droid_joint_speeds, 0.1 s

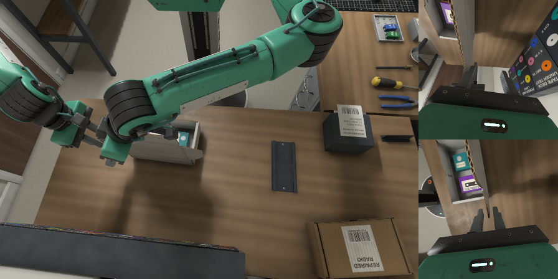R joints 103 42 -111 93 -67 65 -43, 632 -185 161, 0 31 -95, 100 -6 -2, 22. L joints 94 13 -87 72 106 -67 -37, 689 -88 251, 6 -50 -86, 99 -4 9, 60. Torso joints 630. Base. Camera 857 179 752, -38 -9 -92, -10 99 -5

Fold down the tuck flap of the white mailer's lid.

[0.02, 0.00, 0.01, 0.00, 0.01, 0.02, 0.00, 1.00, 0.11, 0.14, -0.06, 0.42, -0.11, 0.12, 0.27, 0.45, -0.012, 0.000, 0.000, 0.00]
